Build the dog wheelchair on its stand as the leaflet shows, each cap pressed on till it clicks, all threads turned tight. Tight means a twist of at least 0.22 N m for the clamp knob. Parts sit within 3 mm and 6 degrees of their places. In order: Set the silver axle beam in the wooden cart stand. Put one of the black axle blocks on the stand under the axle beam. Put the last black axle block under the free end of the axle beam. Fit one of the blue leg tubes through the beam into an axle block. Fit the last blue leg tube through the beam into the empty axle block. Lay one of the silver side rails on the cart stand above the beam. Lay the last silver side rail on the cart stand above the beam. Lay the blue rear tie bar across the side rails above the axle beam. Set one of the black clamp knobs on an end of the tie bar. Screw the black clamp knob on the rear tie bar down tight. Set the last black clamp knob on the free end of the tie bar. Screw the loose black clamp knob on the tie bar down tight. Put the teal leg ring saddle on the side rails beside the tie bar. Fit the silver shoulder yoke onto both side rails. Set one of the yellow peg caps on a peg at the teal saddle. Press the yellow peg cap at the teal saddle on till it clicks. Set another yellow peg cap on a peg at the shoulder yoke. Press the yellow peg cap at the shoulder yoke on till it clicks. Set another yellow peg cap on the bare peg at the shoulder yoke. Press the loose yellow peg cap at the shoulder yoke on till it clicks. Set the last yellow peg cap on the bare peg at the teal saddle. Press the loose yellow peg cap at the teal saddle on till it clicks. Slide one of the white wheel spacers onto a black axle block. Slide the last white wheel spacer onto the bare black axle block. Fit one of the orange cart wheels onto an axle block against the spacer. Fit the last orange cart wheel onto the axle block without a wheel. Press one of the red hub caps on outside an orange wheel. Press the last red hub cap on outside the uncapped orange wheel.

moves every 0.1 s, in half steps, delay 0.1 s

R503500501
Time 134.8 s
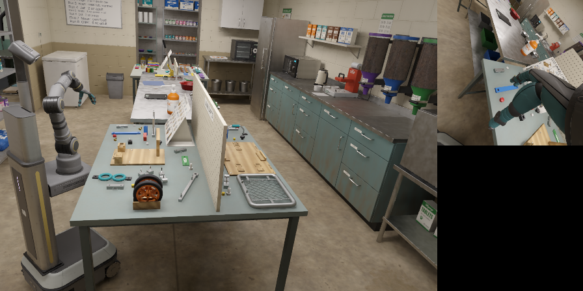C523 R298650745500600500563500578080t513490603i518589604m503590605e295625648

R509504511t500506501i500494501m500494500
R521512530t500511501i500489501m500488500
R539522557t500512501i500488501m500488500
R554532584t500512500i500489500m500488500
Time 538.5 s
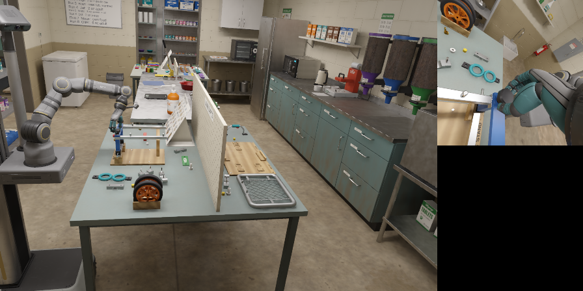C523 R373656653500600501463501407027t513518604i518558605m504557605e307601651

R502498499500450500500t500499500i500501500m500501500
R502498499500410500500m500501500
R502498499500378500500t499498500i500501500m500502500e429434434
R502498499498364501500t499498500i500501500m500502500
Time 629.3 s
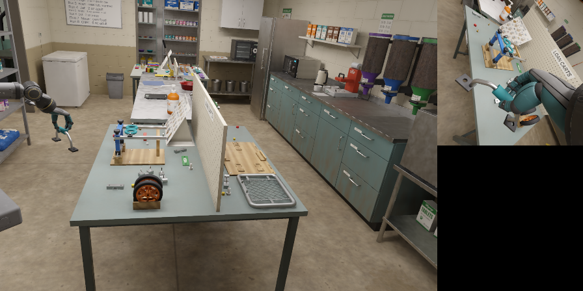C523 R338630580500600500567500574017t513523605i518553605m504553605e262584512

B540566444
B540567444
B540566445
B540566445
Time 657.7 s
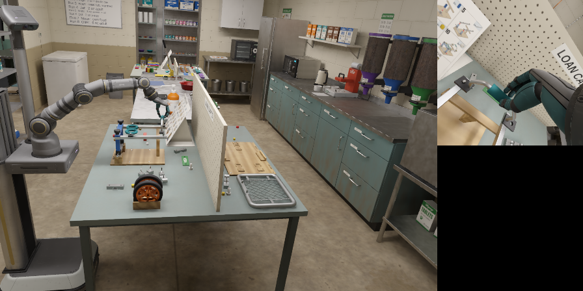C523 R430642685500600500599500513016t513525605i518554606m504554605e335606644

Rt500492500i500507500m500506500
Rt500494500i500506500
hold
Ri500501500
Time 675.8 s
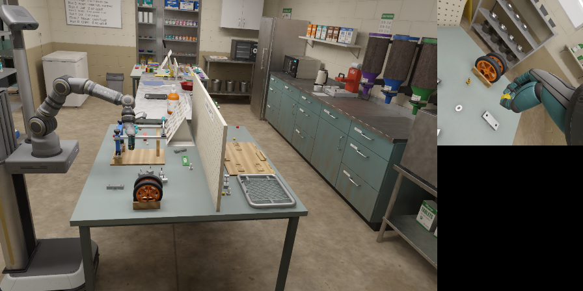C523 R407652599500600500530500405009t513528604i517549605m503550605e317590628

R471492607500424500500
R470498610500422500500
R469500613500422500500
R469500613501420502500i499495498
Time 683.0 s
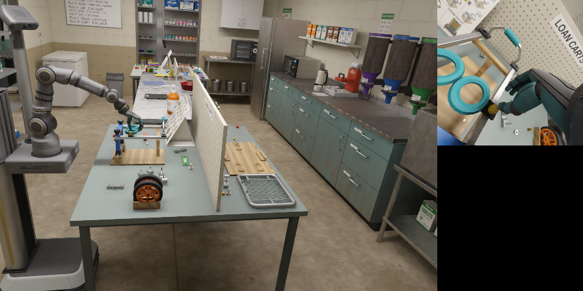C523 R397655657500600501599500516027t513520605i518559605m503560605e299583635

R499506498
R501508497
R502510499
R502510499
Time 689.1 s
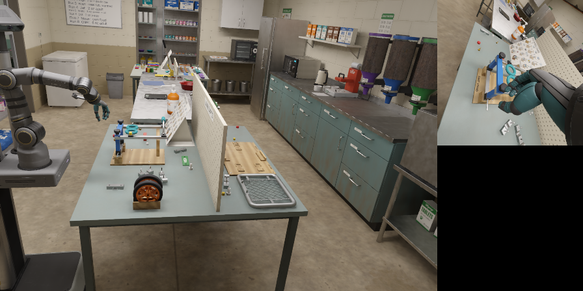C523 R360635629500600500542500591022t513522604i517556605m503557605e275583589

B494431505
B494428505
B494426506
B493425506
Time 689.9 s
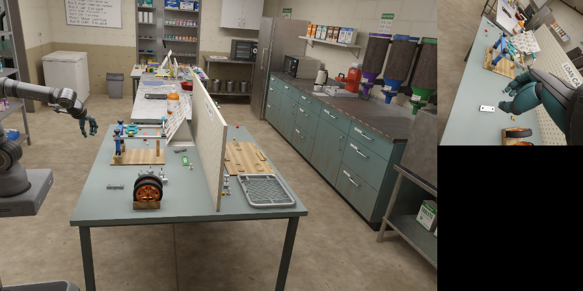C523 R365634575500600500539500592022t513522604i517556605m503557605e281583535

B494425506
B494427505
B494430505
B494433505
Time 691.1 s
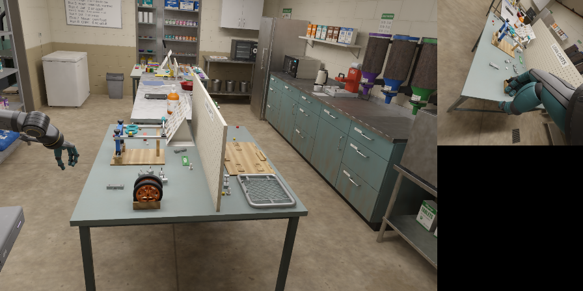C523 R374634500500600500535500593022t513522604i517556605m503557605e291583457

B498475502
B498482501
B499488501
hold
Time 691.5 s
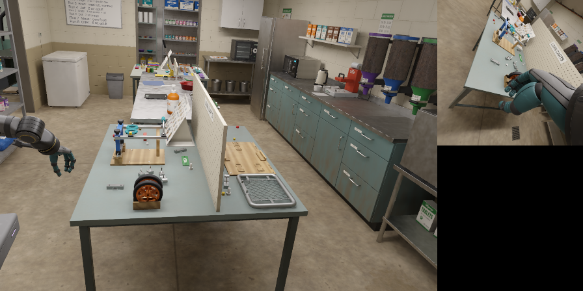C523 R376634489500600500535500594022t513522604i517556605m503557605e293583445

hold
hold
hold
hold
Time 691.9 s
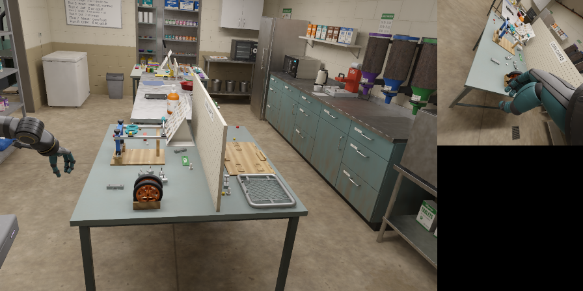C523 R376635489500600500535500594022t513522604i517556605m503557605e293583445

hold
B501499501
B504496503
B508493506
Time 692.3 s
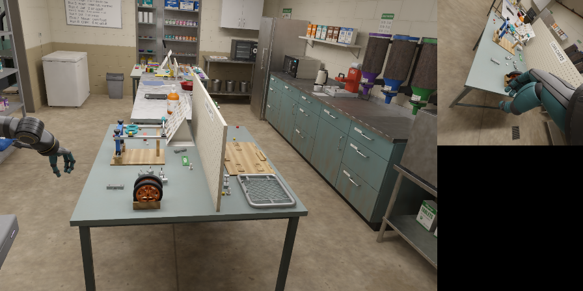C523 R376634489500600500535500594022t513522604i517556605m503557605e294583445

B512489509
B515486512
B518483514
B522480517
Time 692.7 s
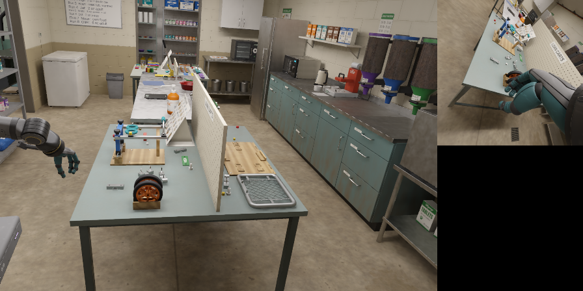C523 R382634487500600500532500595022t513522604i517556605m503557605e301583441

B525477519
B529474522
B532472524
B535469527
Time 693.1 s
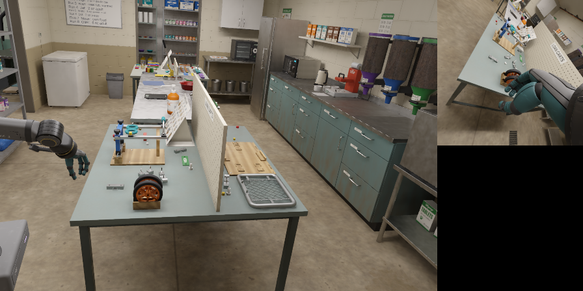C523 R393634486500600500526500597022t513522604i517556605m503557605e315583435

B538466529
B541464531
B543462533
B545460535
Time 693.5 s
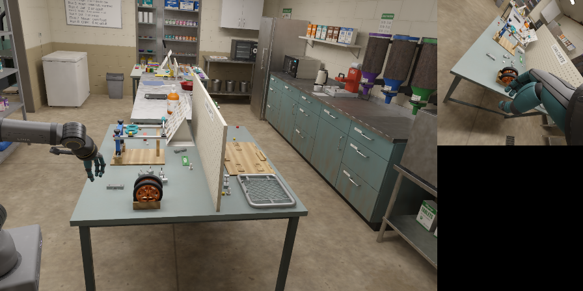C523 R409634485500600500517500599022t513522604i517556605m503557605e336583427

B548457536
B550456538
B552454539
B554453541
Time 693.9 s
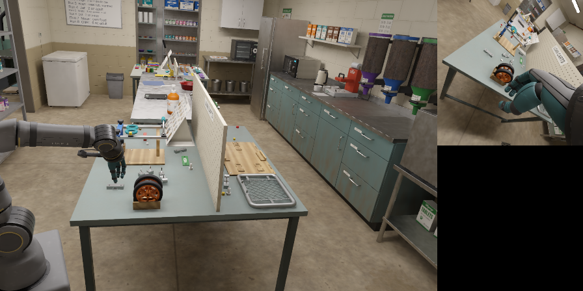C523 R428634485500600500506500600022t513522604i517556605m503557605e362583420

B556452542
B557451543
B557450543
B558449544
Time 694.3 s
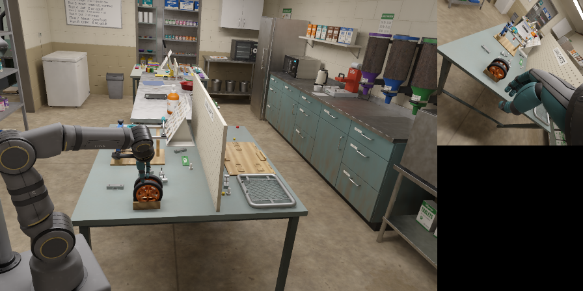C523 R450634489500600500494500600022t513522604i517556605m503557605e393583416

B559449544
B559449545
B559449545
B559449545
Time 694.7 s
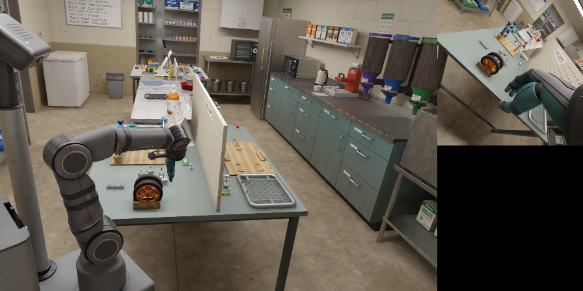C523 R472634495500600500481500598022t513522604i517556605m503557605e425583415

B559449544
B558450543
B557451543
B556451542
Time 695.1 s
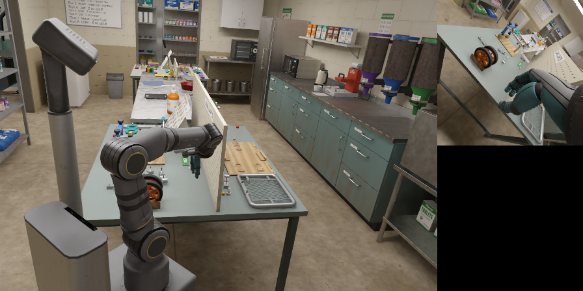C523 R493634504500600500468500595022t513522604i517556605m503557605e457583419

B555452541
B553454540
B551456539
B549457538
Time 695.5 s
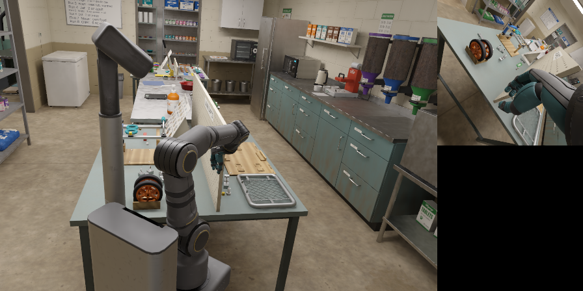C523 R512635515500600500457500590022t513522604i517556605m503557605e485583426

B547458536
B544460534
B542463532
B539466530
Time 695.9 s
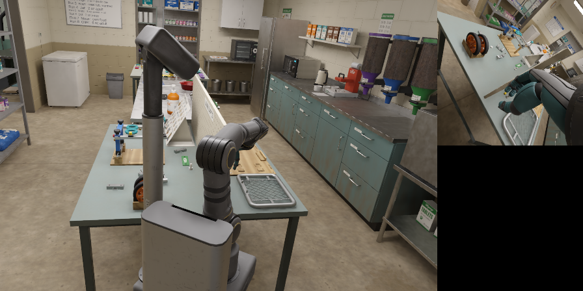C523 R525635525500600500449500586022t513522604i517556605m503557605e503583432

B536468528
B533470525
B531472523
B527475521
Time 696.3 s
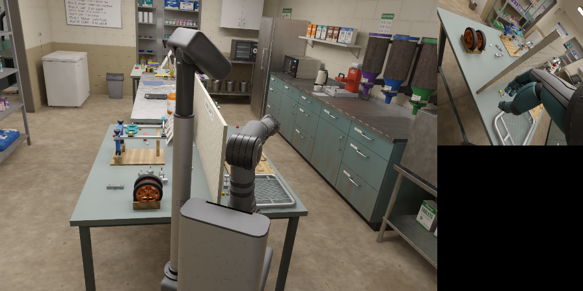C523 R536634535500600500442500582022t513522604i517556605m503557605e525583443

B524479518
B520482515
B517485513
B513488511
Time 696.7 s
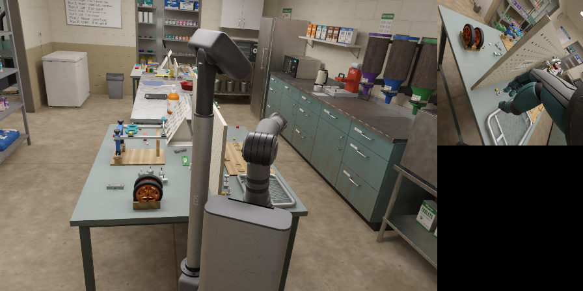C523 R542635541500600500438500579022t513522604i517556605m503557605e536583448

B509491508
B506494504
hold
hold
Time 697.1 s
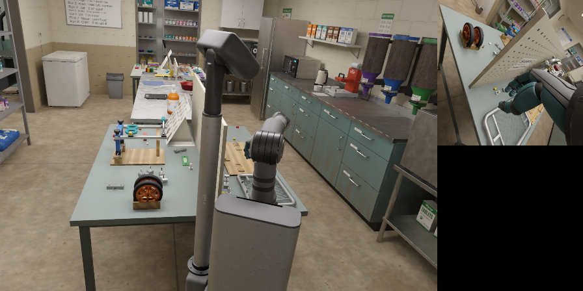C523 R544635543500600500437500578022t513522604i517556605m503557605e539583450

hold
hold
hold
R498516516t500497500i500503500m500503500
R491534532
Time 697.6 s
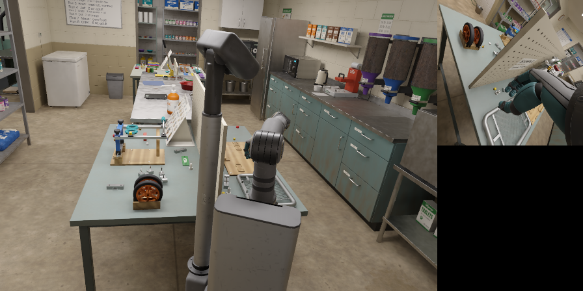C523 R544635543500600500437500578022t513522604i517557605m503557605e539583450

R484560556
R477580575
R473594587
R472602594
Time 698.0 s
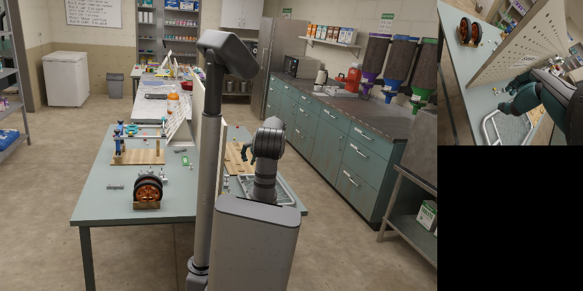C523 R541642550500600500437500578027t513519604i517559605m503559605e542582457

R471604597
R469606597
R469606597
R469606597502498499500
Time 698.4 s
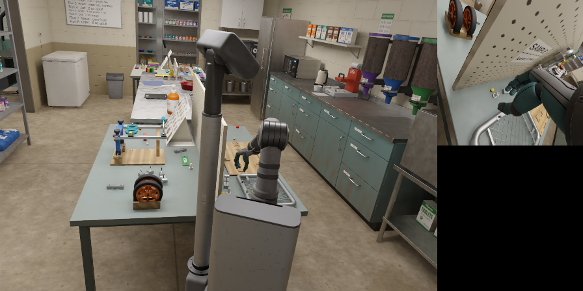C523 R536661568500600499437500578027t513519604i517559605m503559605e549584480

R469606597
R468606595
R463602578
R457592559
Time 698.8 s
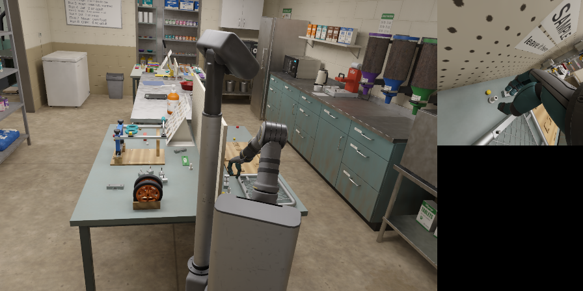C523 R530679583500600499436501577027t513519604i517559605m503559605e552594499

R452568531
R451542512
R466520501
hold
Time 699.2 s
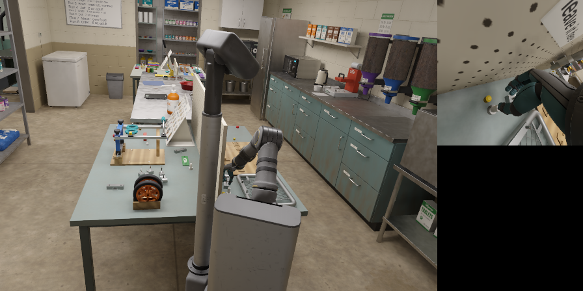C523 R522690588500600500436500577027t513519604i517559605m503559605e550599506

R496502500
hold
hold
hold
hold
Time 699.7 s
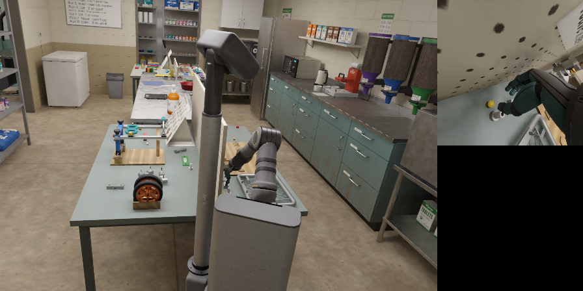C523 R521691588500600500436500577027t513519604i517559605m503559605e550599506

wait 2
R503520497
R501540493
R503556492
R502556495
R501552497
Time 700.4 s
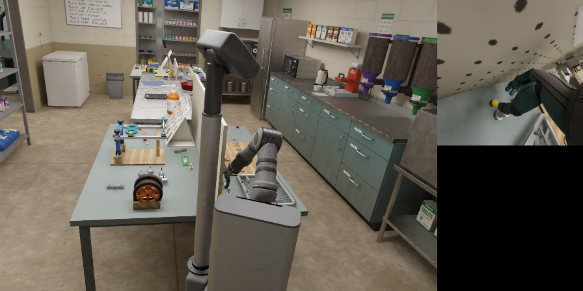C523 R521696588500600500436500577027t513519604i517559605m503559605e552601508

R502546499
R502532499
hold
hold
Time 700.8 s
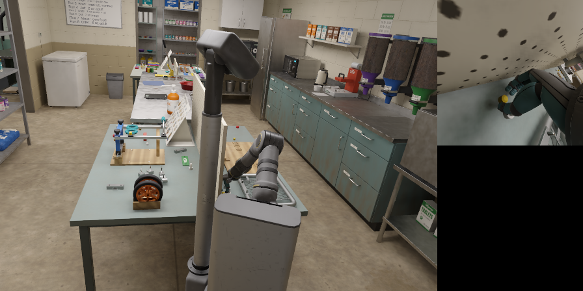C523 R521704587500600500436500577027t513519604i517559605m503559605e554605512

hold
hold
Rt500505500i500495500m500495500
hold
Ri500495500m500495500
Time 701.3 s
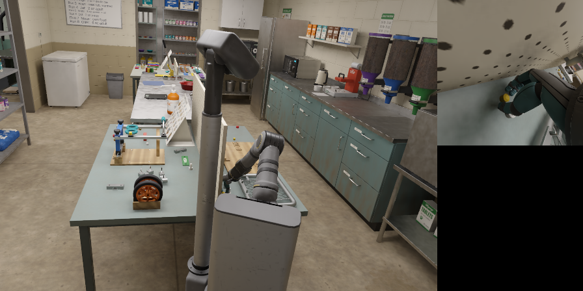C523 R521704587500600500436500577021t513522604i517556605m503556605e555605512

Rt500504500i500495500m500495500
Ri500495500m500495500
Rt500503500i500495500m500495500
Rt500504500i500494500m500495500
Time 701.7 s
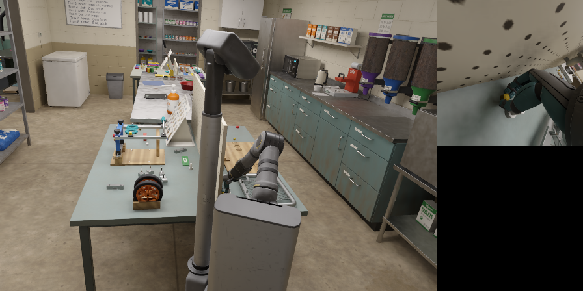C523 R521704587500600500436500577013t513525604i517551606m503551605e555605512

Rt500499500i500499500m500495500
Rt500501500i500497499m500499500
Rt501506498i500495498m500499499
Rt501511497i500493498
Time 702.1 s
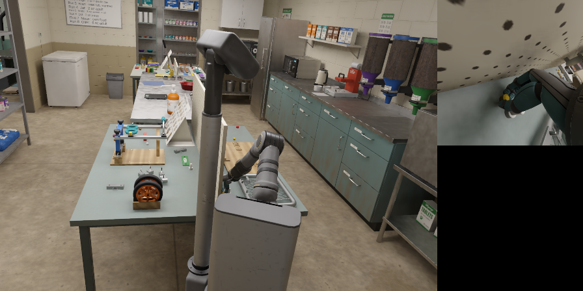C523 R521704587500600500436500577011t513525605i518549606m503548606e555605512

Rt501512497m500498499
Rm500497498
Ri499493497
Ri499492497m501496498
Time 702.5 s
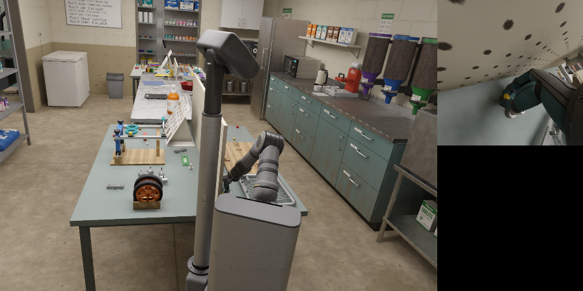C523 R521704587500600500436500577009t513527604i518549606m503548605e555605512

hold
hold
R506474500t501511497m500497499
R513448501
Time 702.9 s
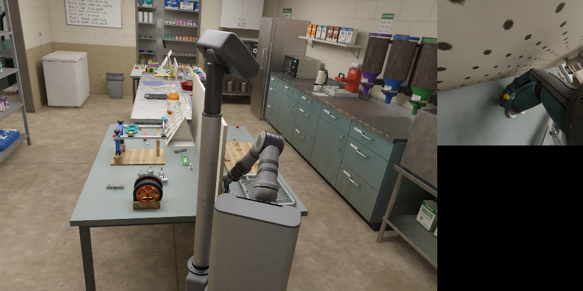C523 R521704587500600500436500577009t513527604i518548605m504548605e554605512

R532414504
R552394505500502500500
R564380488500514500500
R568376465500528500500
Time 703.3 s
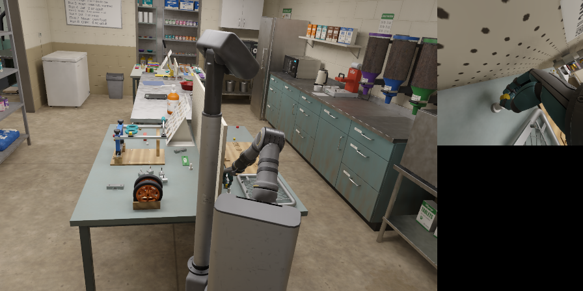C523 R526691588500600500437500578008t512527604i518548605m503548605e553600507

R571380442500542500500
R577386429500552500500
R582390421498558501500
R583392418498560501500
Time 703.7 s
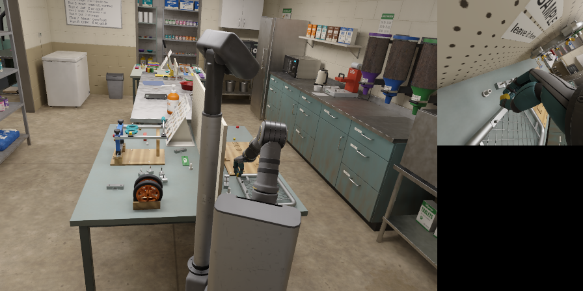C523 R540669578500600501460500592008t512527604i518548605m503548605e549586485

R583392418498560501500
R584392420500560500500
R584392420500560500500
R584394422500560500500
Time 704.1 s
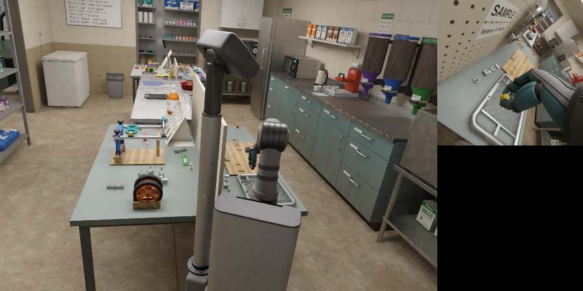C523 R553651564500600501493499600008t512527604i518548605m503548605e545582464

R578400427498556501500
R570412434498548501500
R553432450497538499500
R538454467499526498500
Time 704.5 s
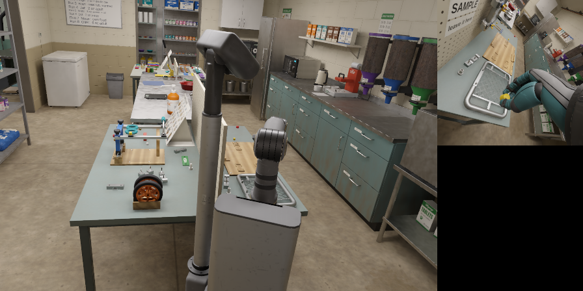C523 R565636553499600501521499598008t512527604i518548605m503548605e541582451

R521474483t502511497
R510488494
hold
hold
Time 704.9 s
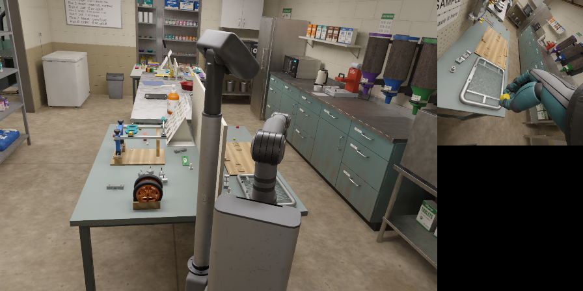C523 R567633551500600501527499596008t513527604i518548606m503548605e540583450

hold
B499501500
B497503498
B494507496
B491511494
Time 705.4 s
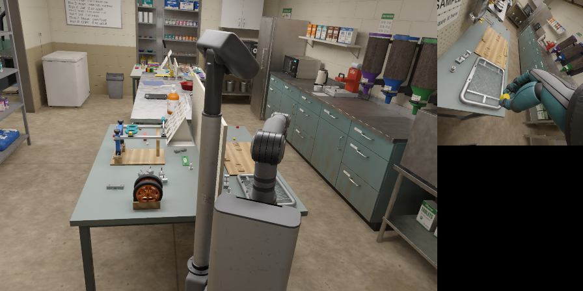C523 R567633550500600500527500596008t513527604i518548606m503548605e538583449

B488515492
B484519490
B481523488
B478526487
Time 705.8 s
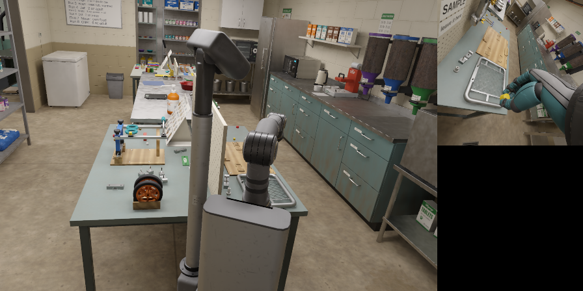C523 R562633546500600500530500595008t513527604i518548606m503548605e529583445

B476530485
B473533483
B470536481
B468539479
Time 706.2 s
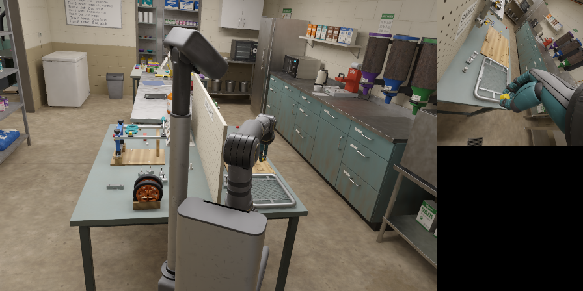C523 R551633539500600500534500594008t513527604i518548606m503548605e513583439

B466543477
B464546476
B461548475
B459550474
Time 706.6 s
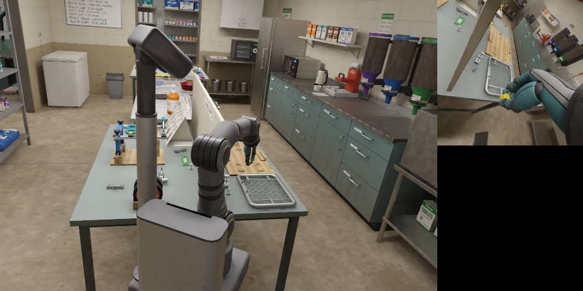C523 R537633530500600500539500592008t513527604i518548606m503548605e497583434

B458552473
B456554472
B455556471
B454558470
